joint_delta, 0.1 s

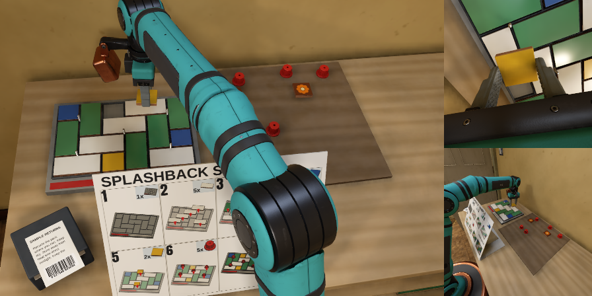R joints -8 22 78 3 83 -66, 852 129 97, -6 4 -100, -96 28 7, 49. Base. Camera 111 231 884, 54 -24 -81, -32 -95 6

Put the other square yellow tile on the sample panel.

R457547441506515493491 B500500500
